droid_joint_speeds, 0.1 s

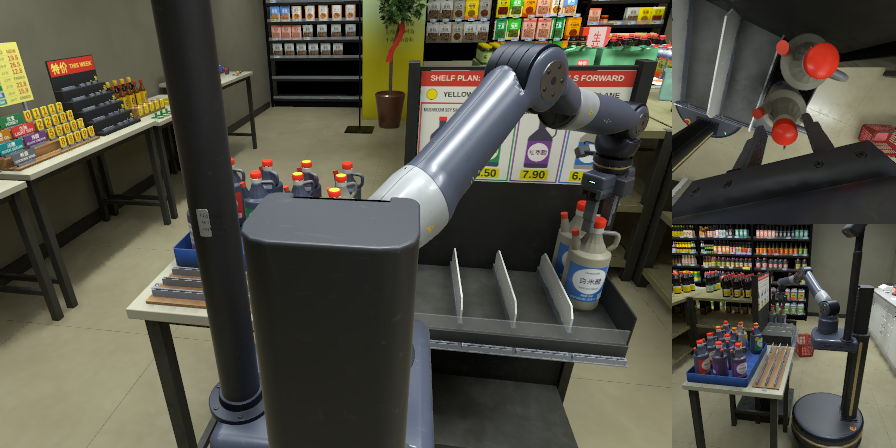R joints 49 59 45 0 76 -88, 467 -466 212, 0 -1 -100, 64 -77 1, 52. Torso joints 575. Base. Camera -480 -59 642, 89 16 -44, 16 -99 -2

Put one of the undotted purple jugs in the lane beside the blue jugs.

[0.00, -0.09, -0.09, 0.00, 0.18, 0.00, 0.52, 0.000, 0.000, 0.000, 0.00]
